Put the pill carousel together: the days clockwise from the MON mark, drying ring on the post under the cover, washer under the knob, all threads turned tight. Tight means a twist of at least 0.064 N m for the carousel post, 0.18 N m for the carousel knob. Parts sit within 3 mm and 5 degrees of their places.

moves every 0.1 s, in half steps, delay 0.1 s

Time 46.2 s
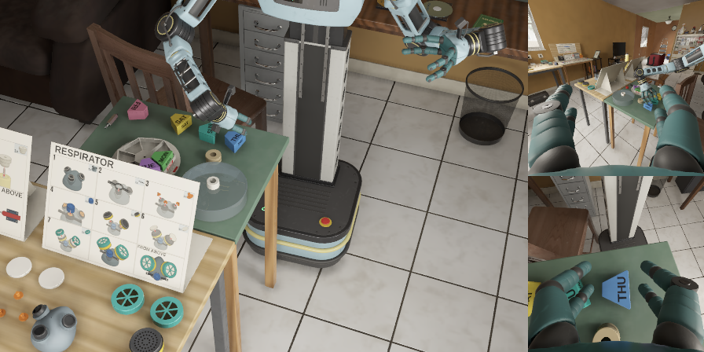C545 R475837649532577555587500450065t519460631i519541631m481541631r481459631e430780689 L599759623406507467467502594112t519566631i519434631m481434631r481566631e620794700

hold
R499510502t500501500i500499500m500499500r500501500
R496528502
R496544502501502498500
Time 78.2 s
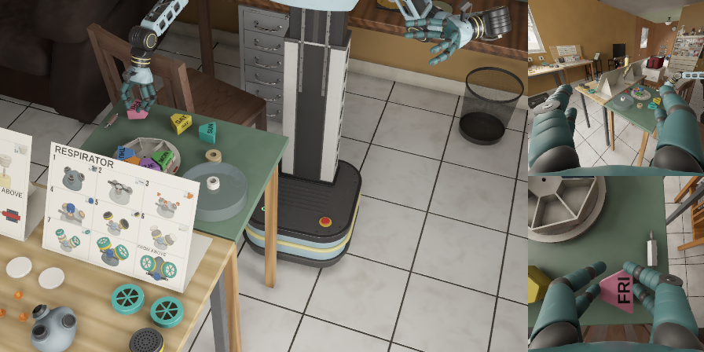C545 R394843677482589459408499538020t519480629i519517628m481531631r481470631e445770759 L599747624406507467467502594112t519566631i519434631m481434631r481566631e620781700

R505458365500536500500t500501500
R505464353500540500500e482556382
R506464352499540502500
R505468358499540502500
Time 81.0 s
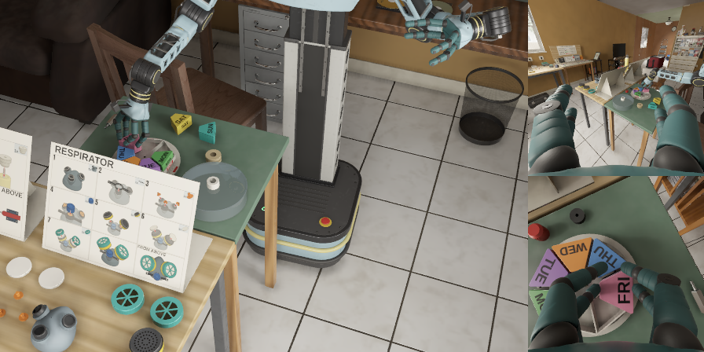C545 R394840633467589470431499573016t519482629i519514627m481531631r481470631e444785720 L599747623406507467467502594112t519566631i519434631m481434631r481566631e620781700

R501516503
hold
hold
hold
Rt500498501i500502501m500485497r500516497
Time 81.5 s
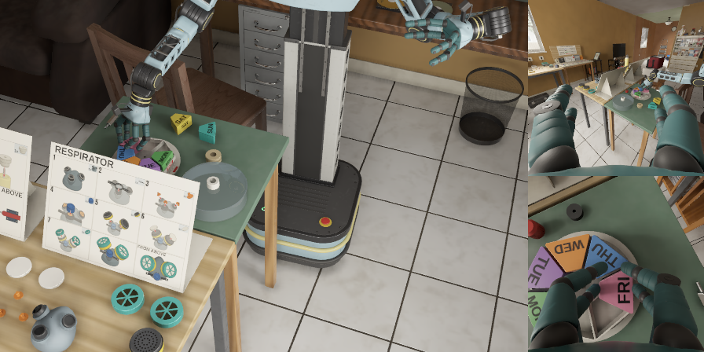C545 R394842633467589469431499573016t519482629i519514627m481531631r481470631e444785719 L599747623406507467467502594112t519566631i519434631m481434631r481566631e620781700

Rt500490502i500512503m500495499r500505499
Rt500481502i500522503m500506500r500494500
Rt500481502i500524503m500510500r500490500
Ri500517501m500510500r500490500
Rm500506500
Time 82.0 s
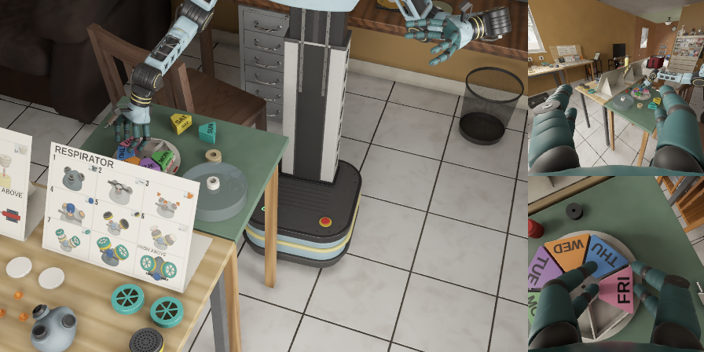C545 R394843633467589470431499573051t519465631i519532631m481535631r481465631e444785719 L599747623406507467467502594112t519566631i519434631m481434631r481566631e620781700

Rm500502500r500497500
hold
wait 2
R503474502t500495500i500505500m500505500r500496500
R515450506499494502500
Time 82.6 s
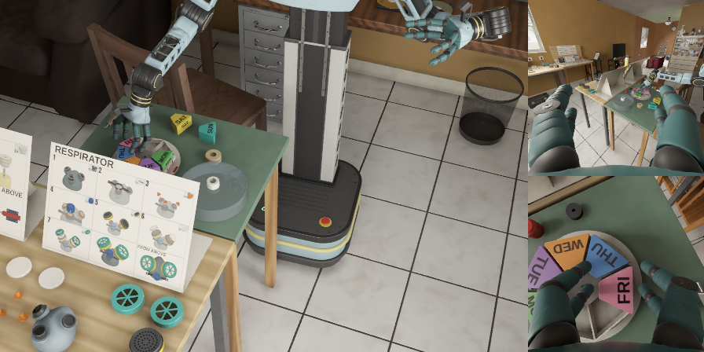C545 R394843633467589470431499573065t519460632i519540631m481540631r481459631e444785719 L599747623406507467467502594112t519566631i519434631m481434631r481566631e620781700

R554440519495478504500m500504500
R595450535492462507500
R631468549488448509500e523486621
R652484556486440508500e525474631
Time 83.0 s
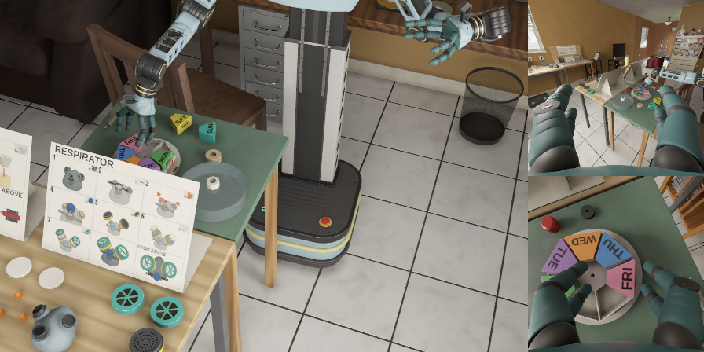C545 R401835635468588465425499566074t519455632i519545631m481545631r481456631e445785726 L599747623406507467467502594112t519566631i519434631m481434631r481566631e620781700

R660494558484434507500
R662500559484432505500
R662502559482434504500
R656506558481436501500e505440593
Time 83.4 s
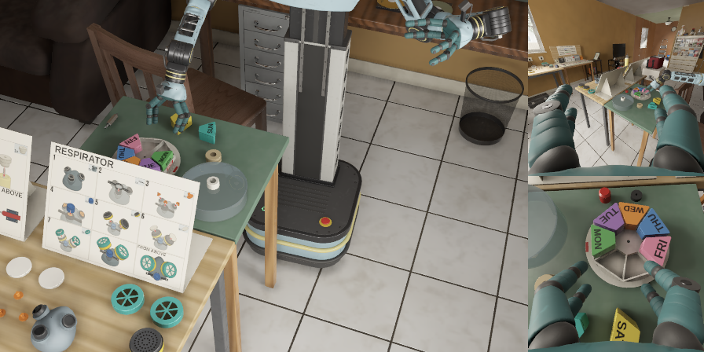C545 R426833644478583449407499537074t519455632i519545631m481545631r481455631e449780747 L599747624406507467467502594112t519566631i519434631m481434631r481566631e620781700

R633516550484446500500e497448567
R602526539487458499500
R562524524492474498500
R532516513497486498500
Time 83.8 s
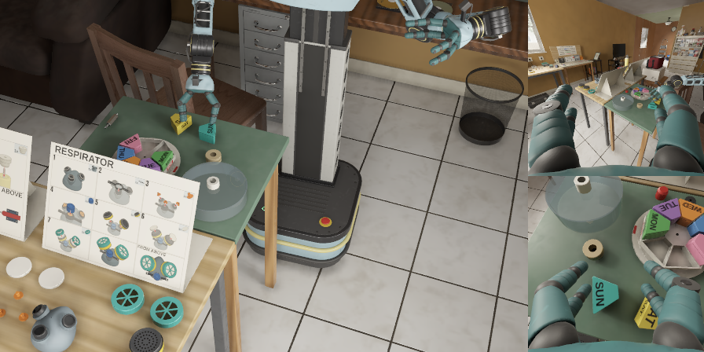C545 R449834651495578437400499507074t519455632i519545631m481545631r481455631e451772759 L600747624406507467467502594112t519566631i519434631m481434631r481566631e620781700

hold
hold
hold
hold
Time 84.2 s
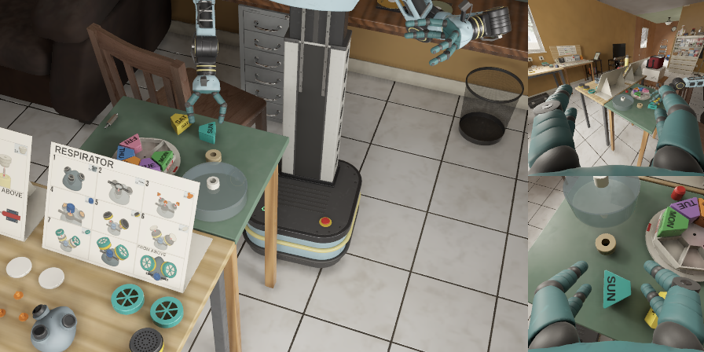C545 R453836653499577436400500501074t519455632i519545631m481545631r481455631e450771761 L599747624406507467467502594112t519566631i519434631m481434631r481566631e620781700

hold
R498500499
R497502498
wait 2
R500500500
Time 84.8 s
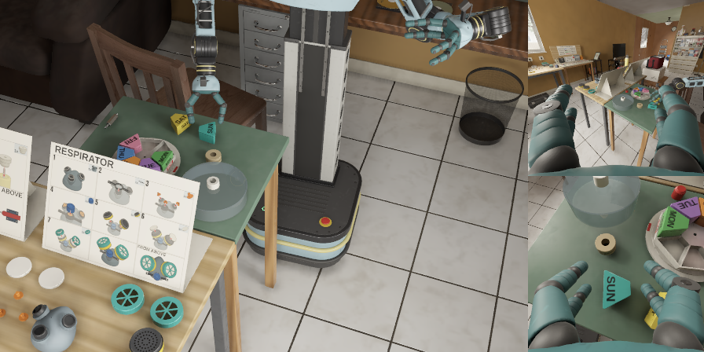C545 R452837653499577436400500501074t519455632i519545631m481545631r481455631e450771760 L599747624406507467467502594112t519566631i519434631m481434631r481566631e620781700

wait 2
R498516499t500510500i500488500m500488500r500511500
R498534499
R498548499t500510500i500488500m500489500r500511500
R498550499t500511500i500488500m500488500r500512500
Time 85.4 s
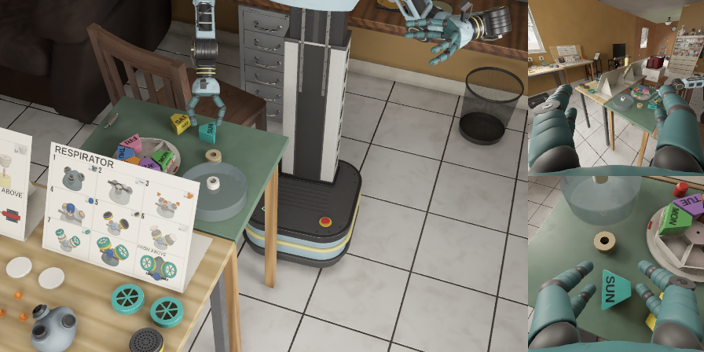C545 R452840652499577436400500501056t519464632i519536631m481536631r481464631e450771760 L599747624406507467467502594112t519566631i519434631m481434631r481566631e620781700

R498536499500502500500t500512500i500489500m500488500r500512500
R500520500t500504499i500494499m500494499r500506499
Rt500504498i500491498m500488497r500512497
R500504500500500500500t500506497i500487496m500482495r500518495
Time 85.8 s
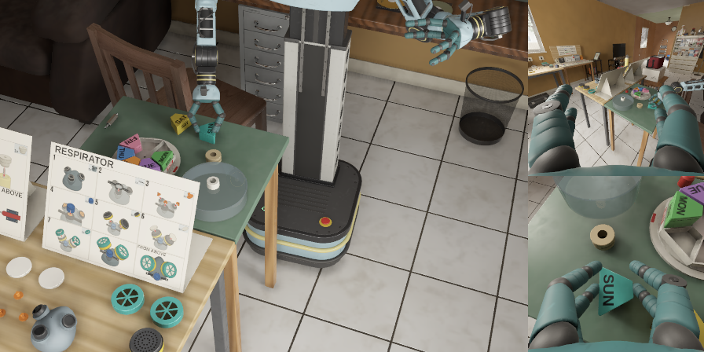C545 R452845652499577436400500502036t519474631i519525631m481531632r481469632e452774758 L600747624406507467467502594112t519566631i519434631m481434631r481566631e620781700

Rm500481495
R496498500500498500500
R484476491500492500500i500498499
R464450478500482500500
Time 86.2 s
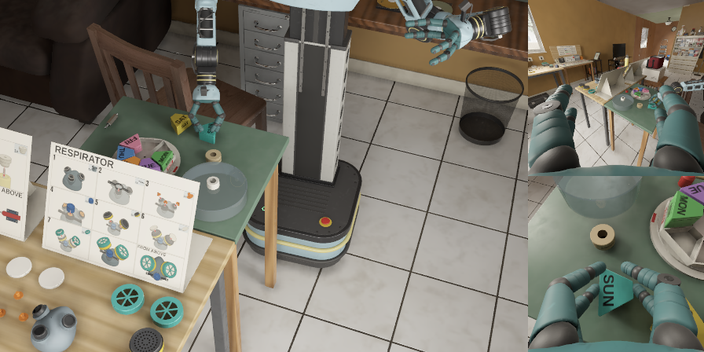C545 R452845652499577436400500501018t519480629i519514627m481530631r481470631e452774758 L600747624406507467467502594112t519566631i519434631m481434631r481566631e620781700

R432438450500464500500
R404444430501450498500
R382454417501442498500
R367458418502444501500
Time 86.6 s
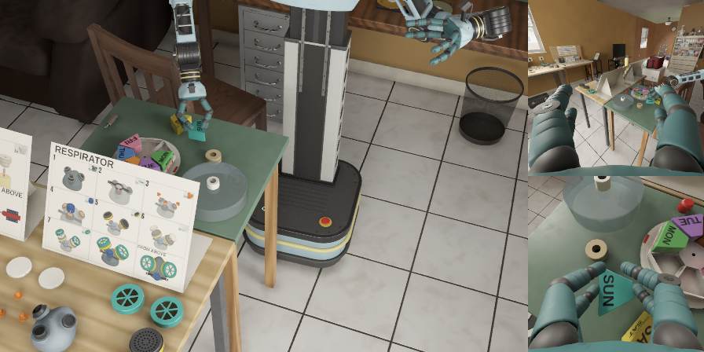C545 R443837644513577437402500481018t519480629i519514627m481530631r481470631e433766751 L600747624406507467467502594112t519566631i519434631m481434631r481566631e620781700

R368462425501450503500
R383468434499456502500
R425478450497466498500
R463488472
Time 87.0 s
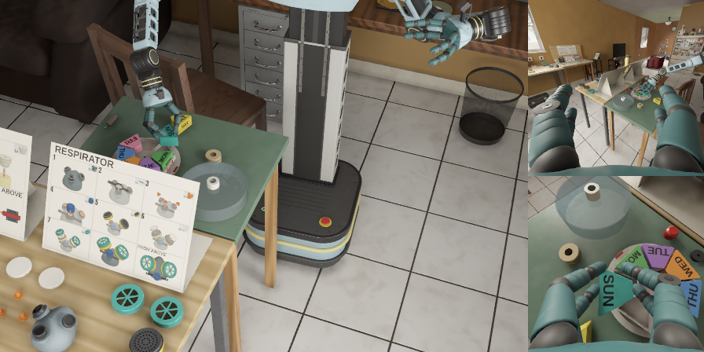C545 R423832633529578444411500454018t519480629i519514627m481530631r481470631e414753733 L599747623406507467467502594112t519566631i519434631m481434631r481566631e620781700

R488496489
R497502498499498502500
hold
hold
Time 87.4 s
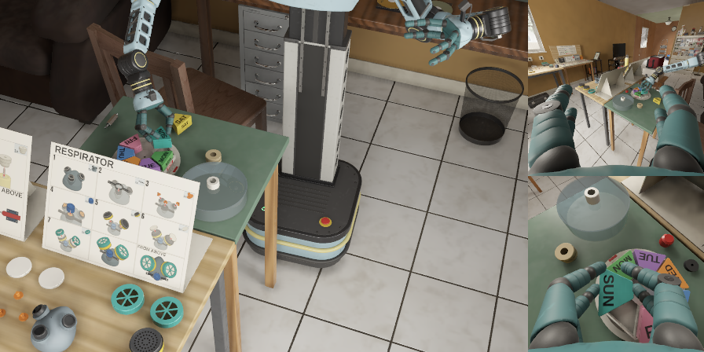C545 R420831630533577445414500449018t519480629i519514627m481530631r481470631e415757729 L599747623406507467467502594112t519566631i519434631m481434631r481566631e620781700

hold
R502500501
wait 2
R502518504
R502534504
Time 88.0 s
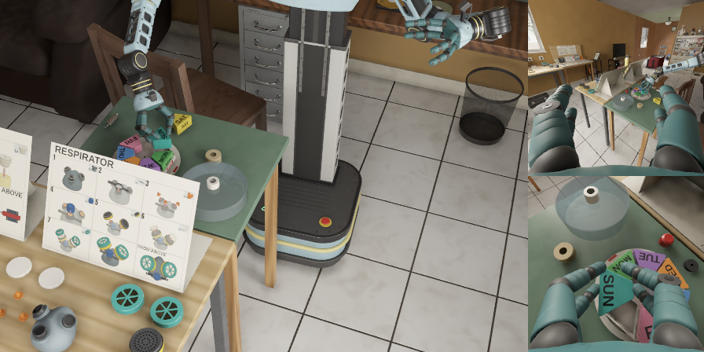C545 R420832630532577445414500449018t519480629i519514627m481530631r481470631e415757729 L599747623406507467467502594112t519566631i519434631m481434631r481566631e620781700

R502548504
R501548503
R501540503
R501530503
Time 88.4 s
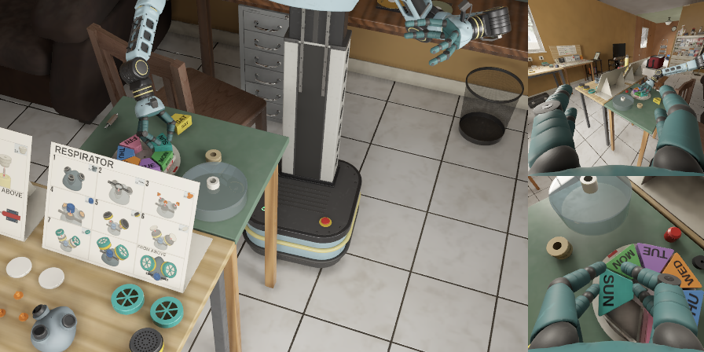C545 R420839630533577445414500449018t519480629i519514627m481530631r481470631e418761727 L599747623406507467467502594112t519566631i519434631m481434631r481566631e620781700

R502518501
hold
hold
hold
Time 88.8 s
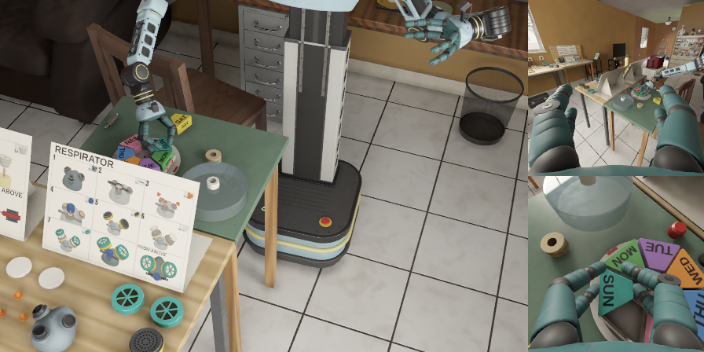C545 R420842630532577445414500449018t519480629i519514627m481530631r481470631e419764726 L599747623406507467467502594112t519566631i519434631m481434631r481566631e620781700

hold
Rt500499500i500501500m500483496r500516496
Rt500493502i500509503m500492499r500507499
Rt500484503i500521504m500504500r500496500
Rt500482502i500524503m500510500r500490500
Rm500510500r500490500
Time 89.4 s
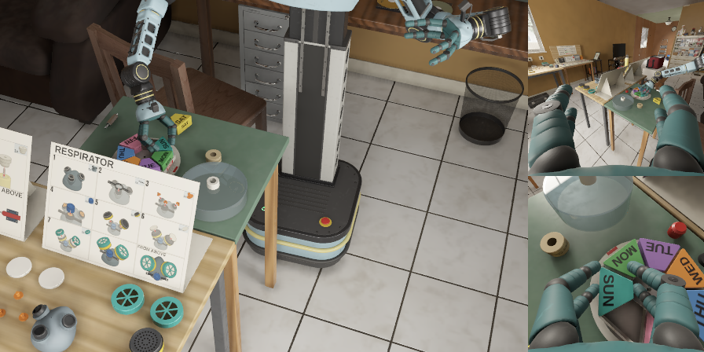C545 R420842630532577445414500449042t519469631i519527631m481533631r481468631e419764726 L599747623406507467467502594112t519566631i519434631m481434631r481566631e620781700

Rt500494500i500510500
Rm500503500r500497500
Rt500499500
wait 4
R501498503
hold
hold
hold
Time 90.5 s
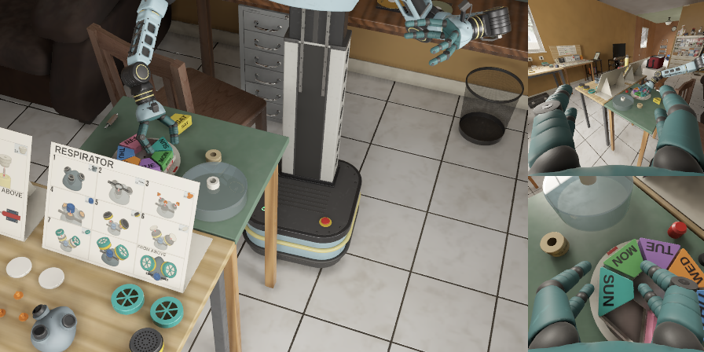C545 R420842630532577445414500449064t519460631i519540631m481541631r481459631e419764726 L599747623406507467467502594112t519566631i519434631m481434631r481566631e620781700

R503472502500498500500t500495500i500505500m500504500r500495500
R503448506500492500500
R509430526498464499500
R514432549498430496500m500502500
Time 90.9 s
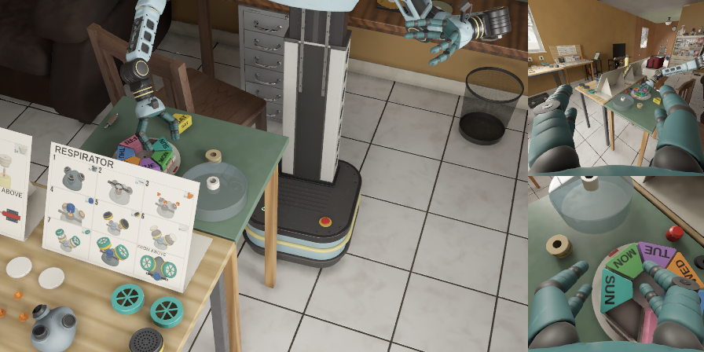C545 R420837631533577445415499447072t519456631i519544631m481544631r481456631e418762727 L599747623406507467467502594112t519566631i519434631m481434631r481566631e620781700

R518452570497400494500
R521474581496382491500
R522492586497372489500
R523502589497368489500
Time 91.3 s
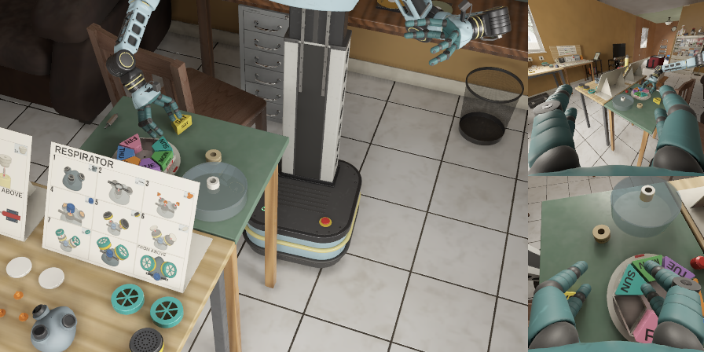C545 R424831642558575469453500412074t519455631i519545631m481545631r481455631e416759726 L599747624406507467467502594112t519566631i519434631m481434631r481566631e620781700

R523506589501366489500
R523506589503366490500
R520506587505368491500
R519506584507372492500
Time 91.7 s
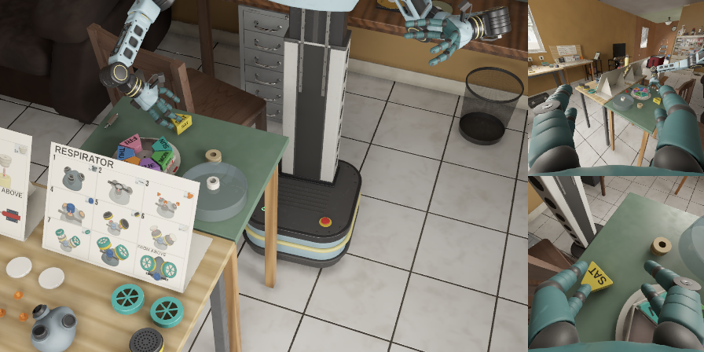C545 R428832657568572516524499403074t519455631i519545631m481545631r481455631e417762715 L599747623406507467467502594112t519566631i519434631m481434631r481566631e620781700

R515518571506392494500
R512526555506416497500
R506524533504448498500
hold
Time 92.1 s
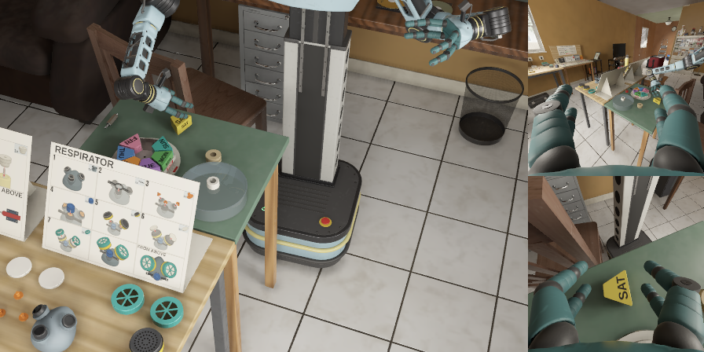C545 R429835669549569553573500432074t519455631i519545631m481545631r481455631e419764707 L599747623406507467467502594112t519566631i519434631m481434631r481566631e620781700

R501506507
hold
hold
hold
hold
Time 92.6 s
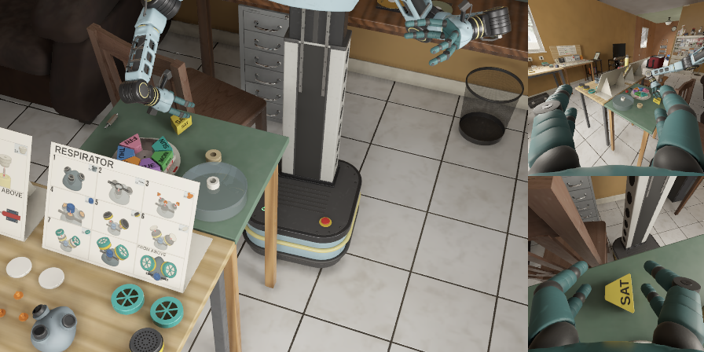C545 R430836670546568557578500437074t519455631i519545631m481545631r481455631e420765706 L599747623406507467467502594112t519566631i519434631m481434631r481566631e620781700

R504516498500496500500t500505500i500494500m500495500r500506500
R506534494t500512500i500488500m500489500r500512500
R506548494501496498500i500488500m500489500r500512500
R505550496t500512500i500488500m500489500r500512500
R503536499t500512500i500488500m500488500r500512500
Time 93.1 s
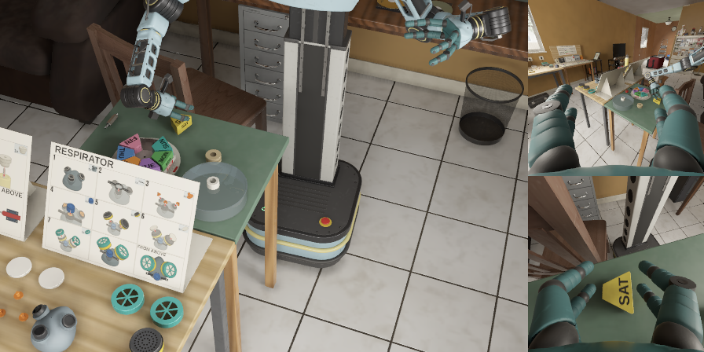C545 R430840669545568558579500439055t519465631i519536631m481537631r481464631e423767703 L599747623406507467467502594112t519566631i519434631m481434631r481566631e620781700

Rt500502500i500498500m500498500r500502500
R499506502t500502499i500495499m500494499r500506499
R499502502499498502500t500504498i500491497m500488497r500512497
Rt500508497i500486496m500483495r500517495
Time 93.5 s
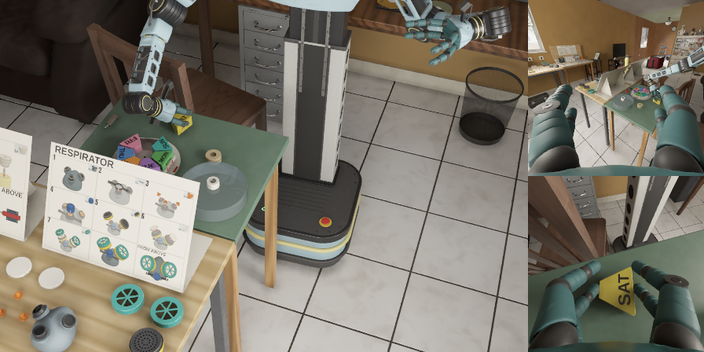C545 R430845669545568558579500439040t519472631i519528631m481532632r481469632e425768700 L599747623406507467467502594112t519566631i519434631m481434631r481566631e620781700

R500494500m500483496r500517496
R498464499500494500500
R494432494500482500500t500501500e472472509
R483420477500448500500i500499500e474454474
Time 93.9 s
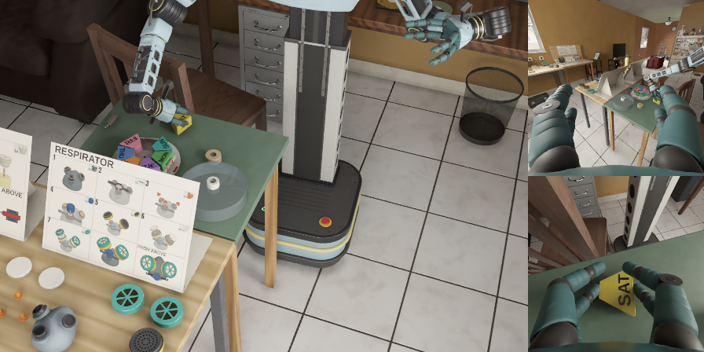C545 R430844669544568559580500440020t519479628i519515627m481531631r481470631e425768700 L599747623406507467467502594112t519566631i519434631m481434631r481566631e620781700

R472428461500412500500e484444431
R462448446500384500500e500444406
R454464439502370501500i500501500e511456412
R453476437502366501500e515468433
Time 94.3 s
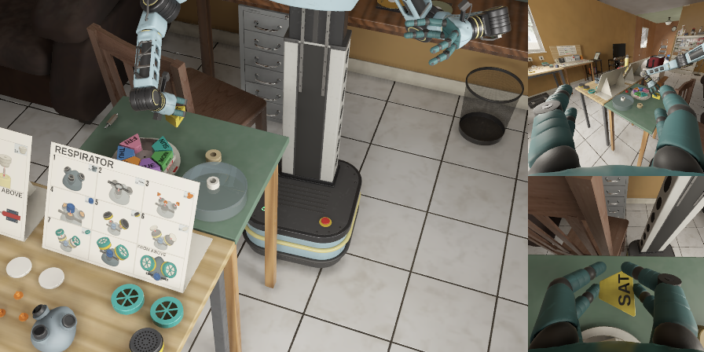C545 R426833664518569570597500475019t519480629i519514627m481531631r481470631e421760693 L599747624406507467467502594112t519566631i519434631m481434631r481566631e620781700

R453480437502364501500e508474457
R453482437500364500500e497474477
R453484437500364500500e484470496
R456486436499366502500
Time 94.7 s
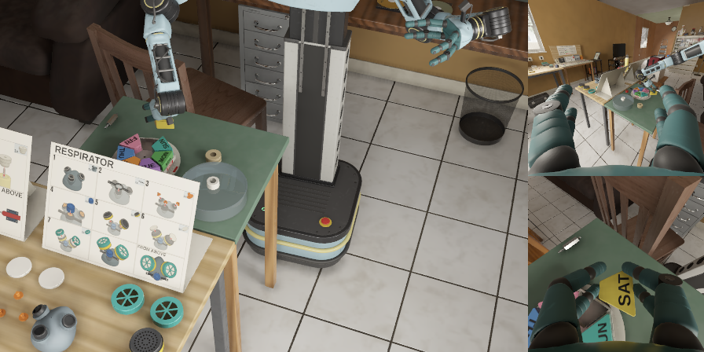C545 R417829654466568565588499547019t519480629i519515627m481531631r481470631e423755685 L599747623406507467467502594112t519566631i519434631m481434631r481566631e620781700

R458488437499370502500
R465504448500390500500
R476520461500414500500
R485524478500446500500
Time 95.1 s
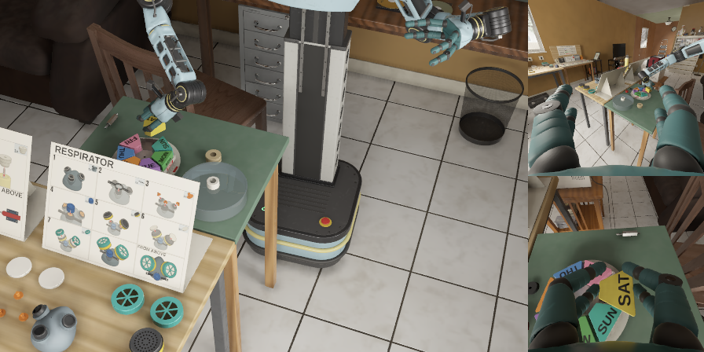C545 R409828643432568526536500593020t519480629i519515627m481531631r481470631e418750687 L599747623406507467467502594112t519566631i519434631m481434631r481566631e620782700

R493520489
hold
R500506500
hold
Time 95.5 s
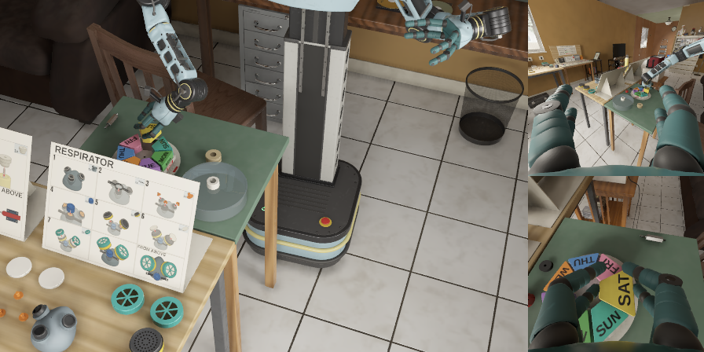C545 R407831640428568510514499599020t519480629i519515627m481531631r481470631e417750689 L599747623406507467467502594112t519566631i519434631m481434631r481566631e620782700

R501502503
hold
hold
hold
hold
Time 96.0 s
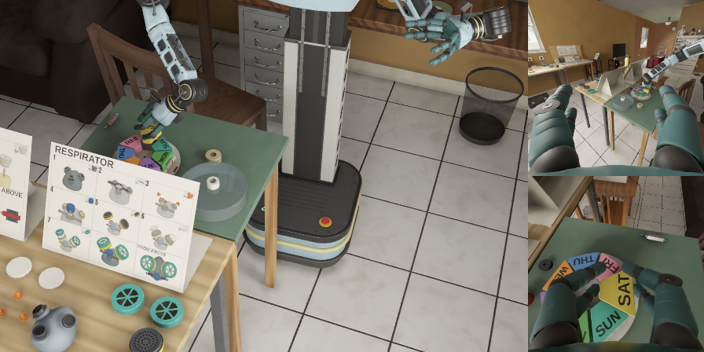C545 R407832640428568510513500599020t519480629i519515627m481531631r481470631e417750689 L599747623406507467467502594112t519566631i519434631m481434631r481566631e620782700

R499516502500502500500
R497532501500504500500
R497544501
R497544501
R499538502
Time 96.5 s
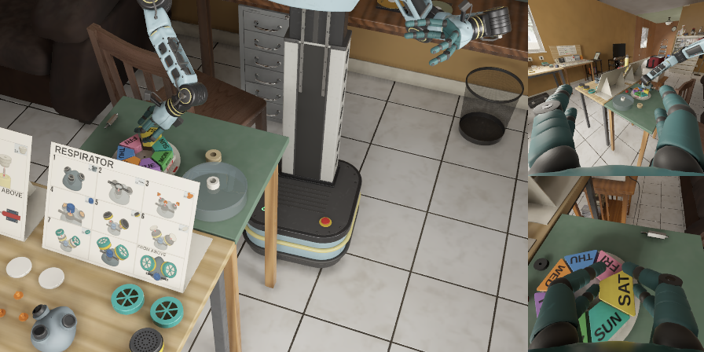C545 R406836640428568511515499599020t519480629i519515627m481531631r481470631e419752688 L599747623406507467467502594112t519566631i519434631m481434631r481566631e620782700

R501530503
hold
hold
hold
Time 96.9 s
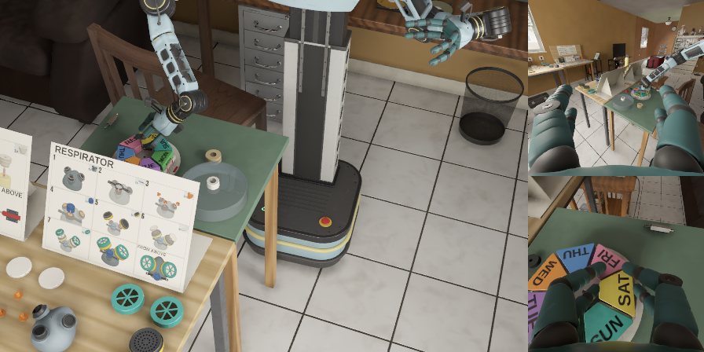C545 R406841640428568511515499599020t519480629i519515627m481531631r481470631e421755687 L599747623406507467467502594112t519566631i519434631m481434631r481566631e620782700

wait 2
Rt500499501i500501501m500485497r500515497
Rt500493502i500509503m500493499r500507499
Rt500484502i500519503m500504500r500495500
Rt500482501i500523502m500509500r500490500
Ri500517501m500510500r500489500
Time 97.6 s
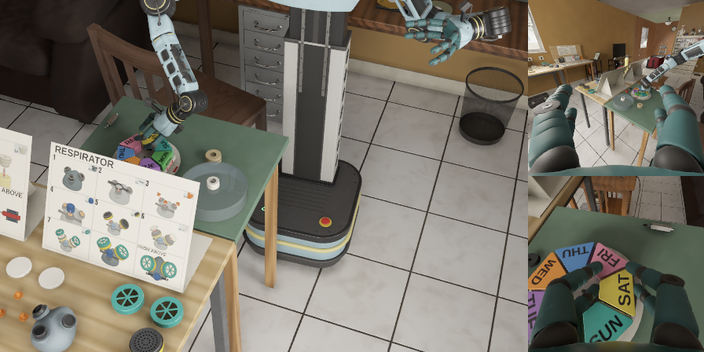C545 R406841640428568511515500599035t519472631i519523630m481532631r481469631e421755687 L599747623406507467467502594112t519566631i519434631m481434631r481566631e620782700

Rt500494500m500507500r500493500
R499500502m500503500r500497500
hold
hold
hold
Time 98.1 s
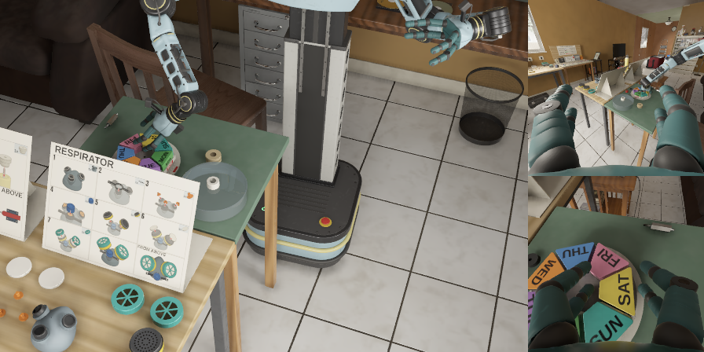C545 R406841640428568511515500599064t519460631i519540631m481541631r481459631e421755687 L599747623406507467467502594112t519566631i519434631m481434631r481566631e620782700

R499476502
R498454503499504497500
R481434517495526488500
R465432533492554477500
R444450551486582467500
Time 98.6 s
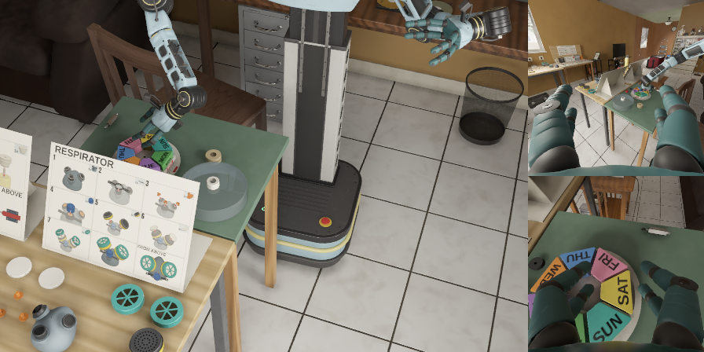C545 R406836640429570513518500598064t519460631i519540631m481541631r481459631e418752689 L599747623406507467467502594112t519566631i519434631m481434631r481566631e620782700

R433474561481598460500
R427494569474606460500
R425504572466610462500
R425508575460610468500e470468573
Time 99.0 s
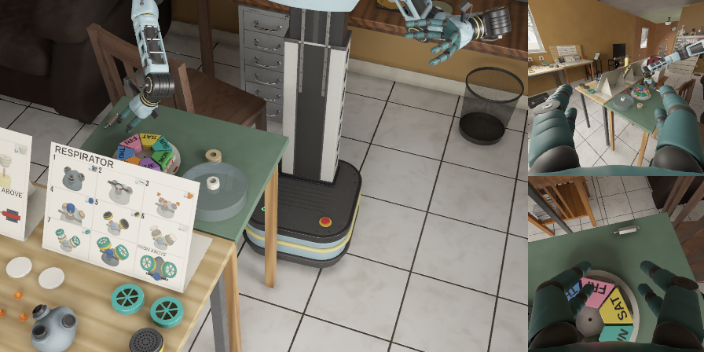C545 R397831649457583534562500578064t519460631i519540631m481541631r481459631e413747697 L599747623406507467467502594112t519566631i519434631m481434631r481566631e620782700

R423510579456610475500
R425510579453610482500
R427514580450610490500
R430522580451608498500
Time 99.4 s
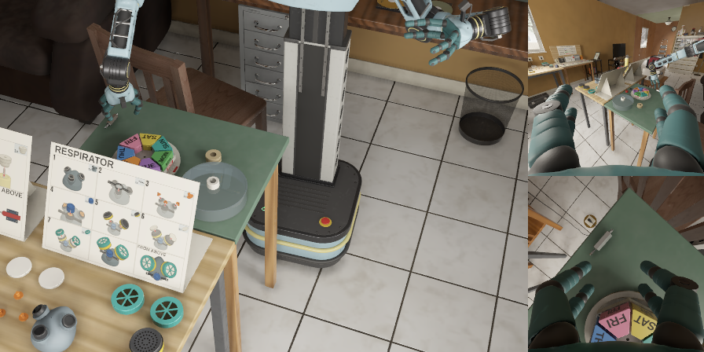C545 R386833662491595529596500527064t519460631i519540631m481541631r481459631e408742709 L599747623406507467467502594112t519566631i519434631m481434631r481566631e620781700

R436534576452602503500
R453552559465578505500
R472564537476548505500
R488552516489522503500
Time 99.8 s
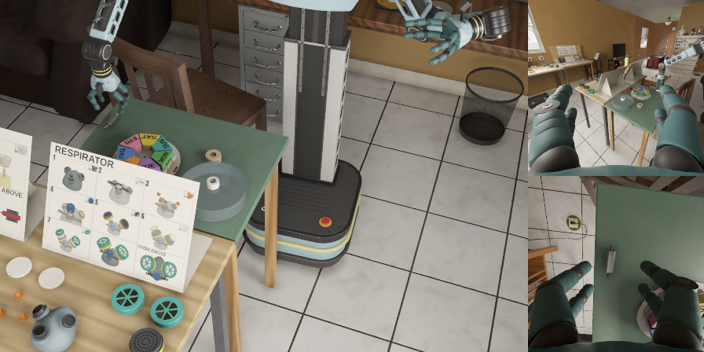C545 R375838673501600505596500471064t519460631i519540631m481541631r481459631e407737722 L599747624406507467467502594112t519566631i519434631m481434631r481566631e620781700

R496530507
hold
hold
hold
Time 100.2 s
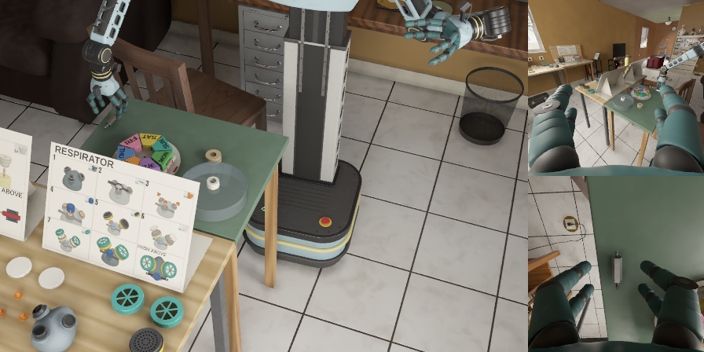C545 R374845675501600500592499461064t519460631i519540631m481541631r481459631e407740722 L599747623406507467467502594112t519566631i519434631m481434631r481566631e620781700

hold
hold
hold
R503500499e503508506
Re507516513
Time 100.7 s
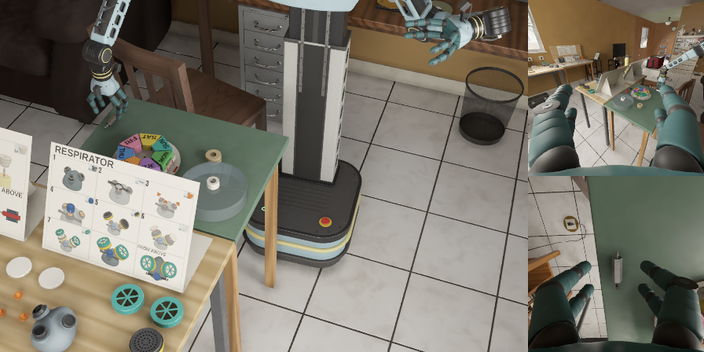C545 R374845675500600500592500462064t519460631i519540631m481541631r481459631e407740722 L599747623406507467467502594112t519566631i519434631m481434631r481566631e620781700

Re507524516
Re510526519
Re512530523
Re515538522
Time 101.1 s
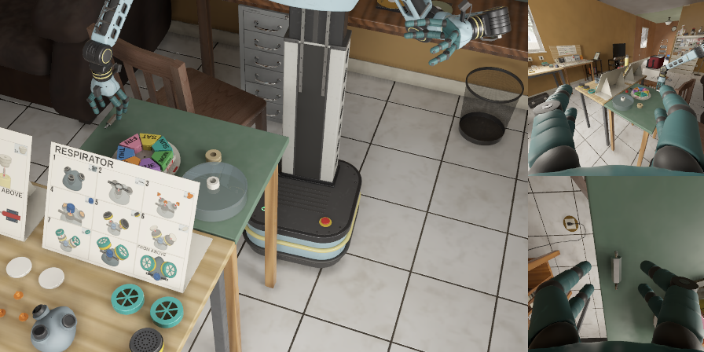C545 R374845675501600500592500462064t519460631i519540631m481541631r481459631e408743724 L599747623406507467467502594112t519566631i519434631m481434631r481566631e620781700

Re518540524
Re522548522
Re527552522
Re533560519
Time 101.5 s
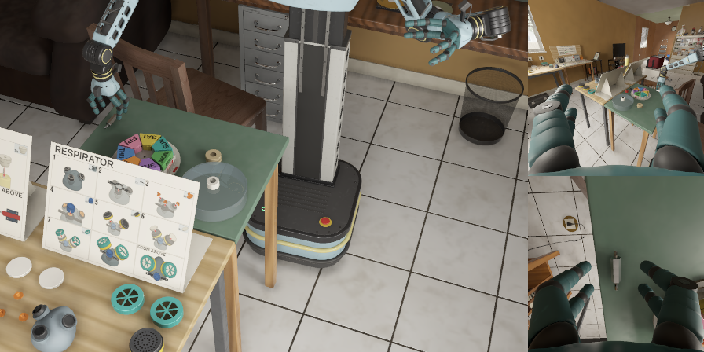C545 R374845675501600500592499462064t519460631i519540631m481541631r481459631e411749727 L599747623406507467467502594112t519566631i519434631m481434631r481566631e620781700

Re540568515
Re548574509
Re553576500
Re556574490
